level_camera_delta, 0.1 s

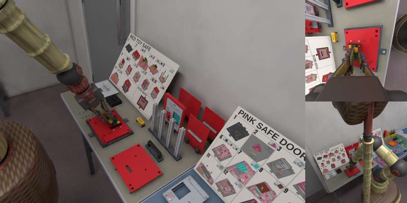R -156 647 659, 36 91 20, -73 41 -55, 13. Base. Camera 1514, 4 63 77, 100 -7 0

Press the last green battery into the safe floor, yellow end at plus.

R503507500500501498487 B500500500
